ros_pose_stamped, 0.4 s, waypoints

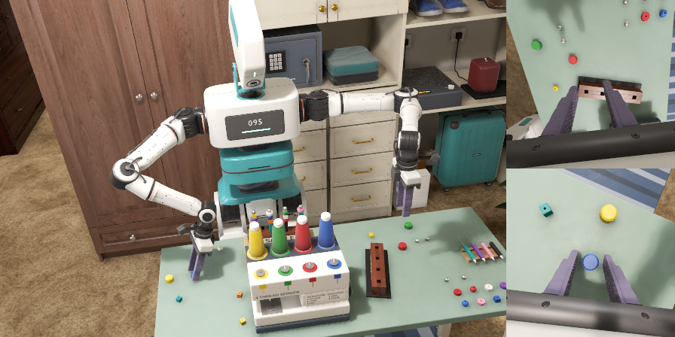R 340 -286 22, 9 -33 -94, -97 -25 0, 45. L 400 448 233, 0 0 -100, 100 -1 0, 45. Base. Camera 1663 -105 1270, -84 5 -54, 11 99 -9
right_pose: {position: {x: 0.3398, y: -0.2861, z: 0.0222}, orientation: {x: 0.778, y: -0.604, z: 0.137, w: 0.104}}
right_gripper: {position: 0.0447}
left_pose: {position: {x: 0.4002, y: 0.4475, z: 0.2329}, orientation: {x: -0.709, y: -0.705, z: -0.001, w: 0.001}}
left_gripper: {position: 0.0454}
base: {forward: 0.0000, left: 0.0000, turn_left: 0.000}

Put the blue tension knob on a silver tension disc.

right_pose: {position: {x: 0.3398, y: -0.2861, z: 0.0202}, orientation: {x: 0.778, y: -0.604, z: 0.137, w: 0.103}}
right_gripper: {position: 0.0197}
left_pose: {position: {x: 0.4008, y: 0.4467, z: 0.2334}, orientation: {x: -0.709, y: -0.705, z: 0.000, w: 0.001}}
